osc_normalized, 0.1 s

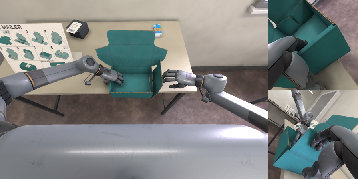R 405 -183 919, 18 59 -79, 23 75 62, 55, tips 17 12 123, 27 82 125, 6 83 125, -16 82 121. L 457 132 819, 4 0 -100, 0 100 0, 78, tips 17 1 124, 28 -94 124, 6 -94 124, -17 -94 121. Base. Head 0 65. Camera 107 0 1484, 42 0 -91, 0 -100 0

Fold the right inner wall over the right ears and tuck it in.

[0.022, 0.052, 0.009, -0.021, 0.006, 0.063, 0.06, 0.000, 0.009, 0.000, 0.000, -0.013, 0.000, 0.000, -0.014, 0.000, 0.000, -0.012, 0.000, 0.000, 0.000, 0.000, 0.000, 0.000, 0.000, -0.70, 0.000, 0.000, 0.000, 0.000, 0.000, 0.000, 0.000, 0.000, 0.000, 0.000, 0.000, 0.000, 0.000, 0.000, 0.000, 0.000, 0.000]
